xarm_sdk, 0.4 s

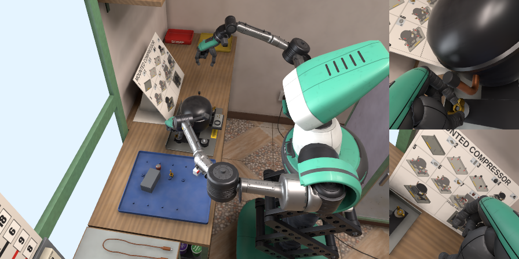R 486 -477 1039, -1 0 -100, 100 0 -1, 30, tips 15 16 125, 15 78 125, 6 44 74, -10 40 66, -21 39 59. L 568 -166 858, 3 -1 -100, -49 87 -2, 3, tips 15 -34 124, 15 -61 126, 7 -45 63, -10 -43 56, -22 -42 51. Base. Camera 374 719 1848, 9 -68 -73, -99 -14 0
right.set_servo_cartesian([485.6, -476.8, 1038.9, -179.5, -0.2, 90.1])
right.set_gripper_position(269)
right.move_thumb(15.4, 15.6, 124.6)
right.move_index(15.0, 78.3, 125.2)
right.move_middle(5.9, 43.6, 74.0)
right.move_ring(-9.6, 40.3, 65.6)
right.move_little(-21.4, 39.2, 59.4)
left.set_servo_cartesian([568.0, -165.6, 858.3, -178.6, 1.4, -150.7])
left.set_gripper_position(30)
left.move_thumb(15.1, -34.2, 123.8)
left.move_index(15.4, -60.5, 125.8)
left.move_middle(6.6, -44.7, 62.6)
left.move_ring(-10.4, -43.2, 55.6)
left.move_little(-21.9, -41.6, 50.8)
base.move(0.0, 0.0, 0.0)

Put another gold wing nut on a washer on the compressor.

right.set_servo_cartesian([485.8, -477.1, 1038.5, -179.5, -0.2, 90.1])
right.set_gripper_position(271)
right.move_thumb(14.9, 15.2, 124.9)
right.move_index(14.6, 78.5, 125.4)
right.move_middle(5.9, 43.6, 74.1)
right.move_ring(-9.6, 40.4, 65.6)
right.move_little(-20.9, 39.0, 59.1)
left.set_servo_cartesian([568.0, -165.6, 859.8, -179.4, 0.7, -150.7])
left.set_gripper_position(56)
left.move_thumb(15.1, -31.6, 123.9)
left.move_index(15.4, -63.1, 126.1)
left.move_middle(6.6, -44.8, 62.7)
left.move_ring(-10.7, -43.6, 55.3)
left.move_little(-21.5, -41.5, 50.7)
